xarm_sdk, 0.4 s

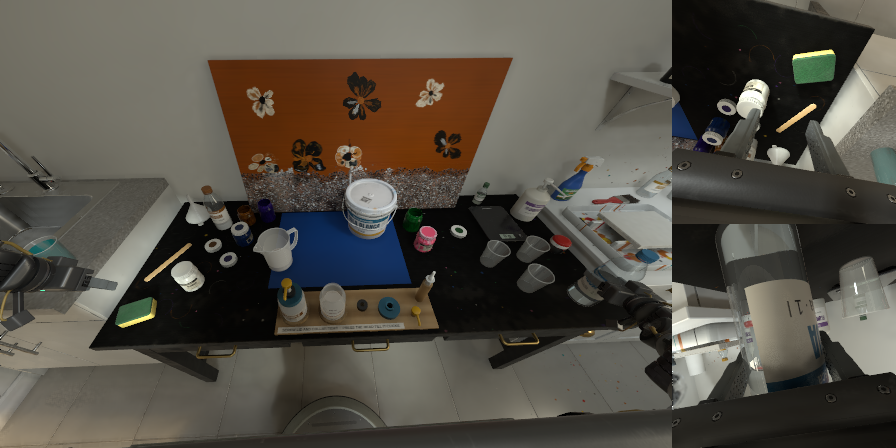R 461 -886 111, 86 -34 -37, 37 93 0, 73. L 438 575 240, 34 -2 -94, 5 100 0, 55. Base. Head -3 46. Camera 130 -4 749, 69 -4 -72, -5 -100 0
right.set_servo_cartesian([460.6, -885.7, 111.1, 179.4, 68.0, 158.1])
right.set_gripper_position(562)
left.set_servo_cartesian([438.2, 575.2, 239.7, -179.7, 20.2, 177.3])
left.set_gripper_position(424)
base.move(0.0, 0.0, 0.0)
head.move(-3.0, 46.0)

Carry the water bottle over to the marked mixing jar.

right.set_servo_cartesian([460.7, -885.7, 116.1, 179.4, 68.0, 158.0])
right.set_gripper_position(525)
left.set_servo_cartesian([438.3, 575.6, 239.4, -179.7, 20.2, 177.3])
